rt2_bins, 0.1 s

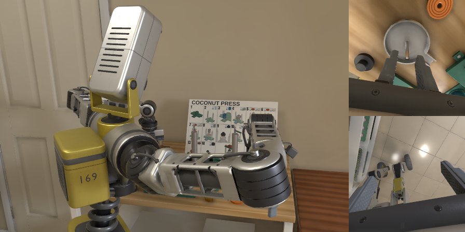R 330 -270 214, 0 0 -100, -7 -100 0, 110. L 291 388 103, 0 0 -100, 97 -23 0, 30. Base. Camera -223 -931 720, 41 86 -30, 90 -44 -3

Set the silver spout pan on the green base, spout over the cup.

0 128 128 128 128 128 128 0 128 128 122 128 128 128 185 128 128 128
